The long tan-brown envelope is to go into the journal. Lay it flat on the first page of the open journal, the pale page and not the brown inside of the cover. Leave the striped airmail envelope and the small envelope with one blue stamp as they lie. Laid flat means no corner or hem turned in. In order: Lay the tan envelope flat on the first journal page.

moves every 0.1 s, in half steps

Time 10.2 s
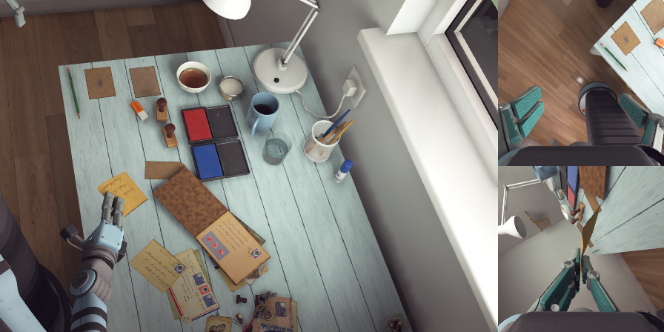C561 R473779370508536593450582472002e471727265 L394758479500600500587500451120e367720429

R548494487494540500500
R548492487496542500500
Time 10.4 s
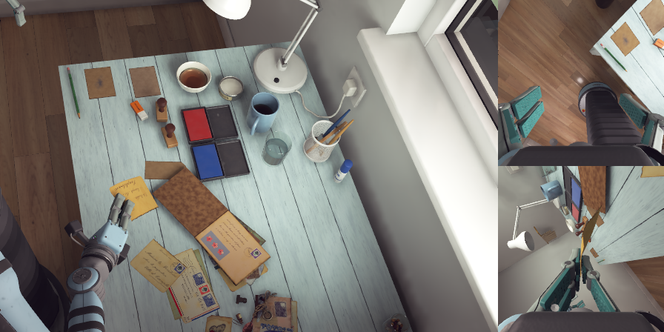C561 R478778368521538590446581478002e472726265 L395758479500600500587500451120e367719429

R555490485492548499500
R560488485490552498500
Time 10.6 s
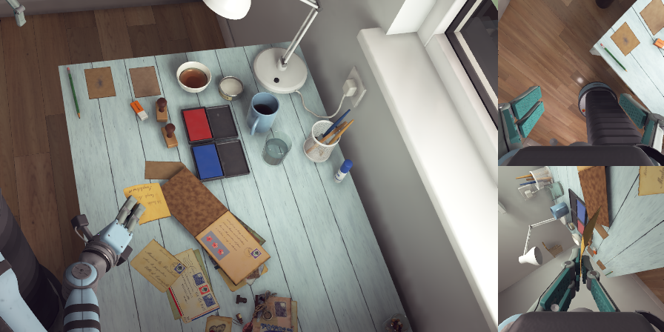C561 R484777367536541583443581485002e471727265 L395758479500600500587500451120e367719429

R562490484490552498500
R562490484493554497500
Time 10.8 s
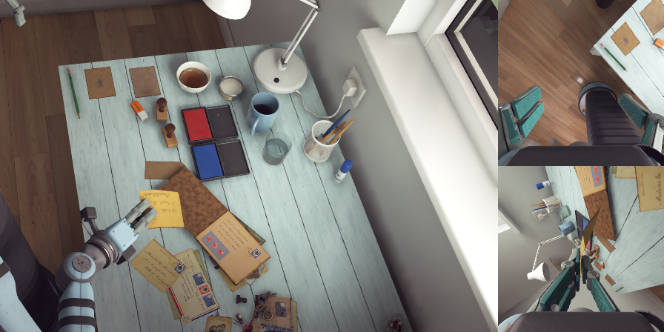C561 R491777365552544573441581493002e468732265 L395758479500600500587500451120e367719429

R564492484495554496500
R563494488498554495500
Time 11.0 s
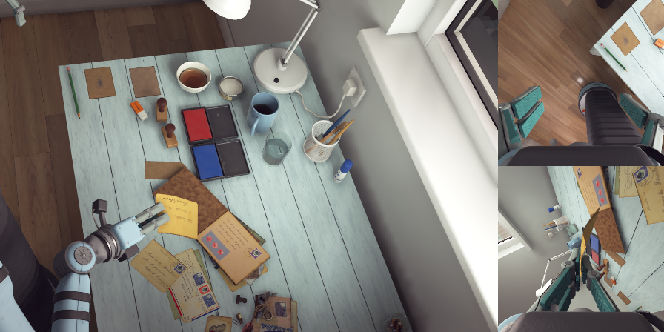C561 R497776364562545564441581500002e462742267 L395758479500600500587500451120e367719429

R568494492498554495500
R572494496496554499500
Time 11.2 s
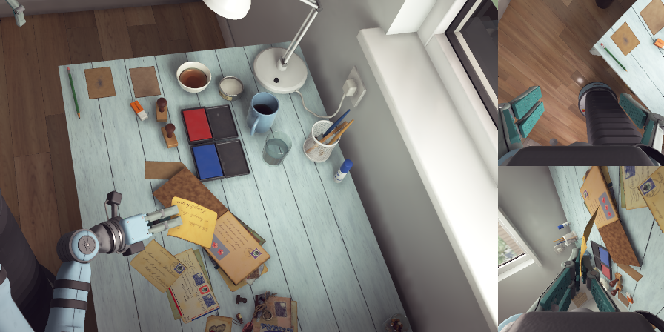C561 R506776363576545547444582513002e456753274 L395758479500600500587500451120e367720429

R580494499495554502500
R586496500491554505500
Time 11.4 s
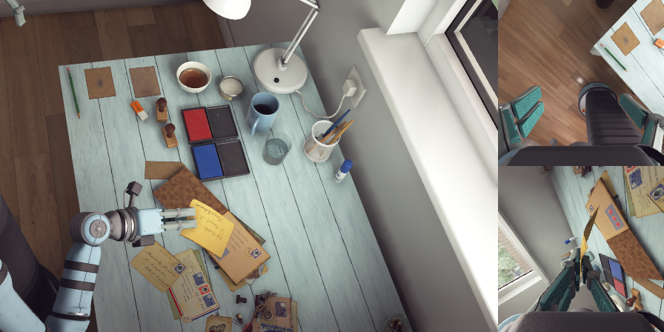C561 R515776362583547530446581521002e455760285 L395758479500600500587500451120e367720429

R591500497491554507500
R594502496493552508500
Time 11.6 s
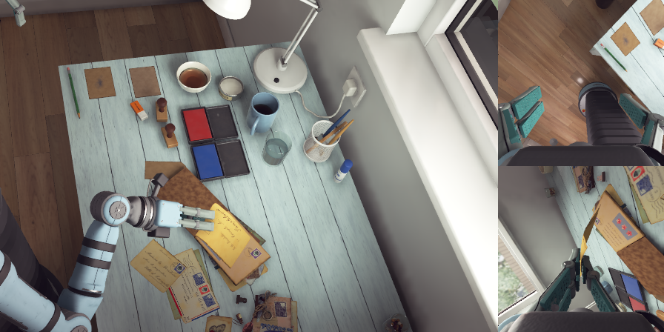C561 R525777362585551511448580529002e458764298 L395758479500600500587500451120e367720429

R588506494496550505500
R580510493497548503500
